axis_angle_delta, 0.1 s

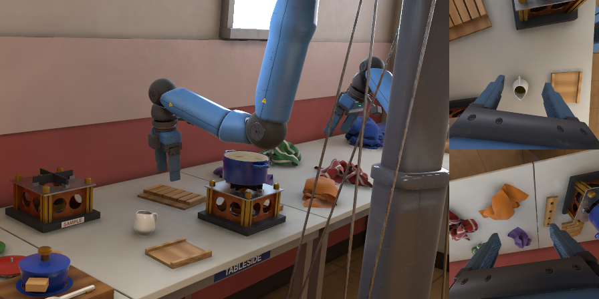R 417 -213 273, 39 16 -91, -38 93 1, 94. L 407 362 173, 5 -14 -99, -100 -5 -4, 73. Base. Camera -1047 978 613, 86 -46 -23, -46 -89 7

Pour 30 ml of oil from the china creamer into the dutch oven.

right position: 0.0 0.0 0.0
left position: 0.1 3.5 -3.1; rotation: -0.14 0.15 0.98 9.7; gripper: 8.0
base: 0.0 0.0 0.0
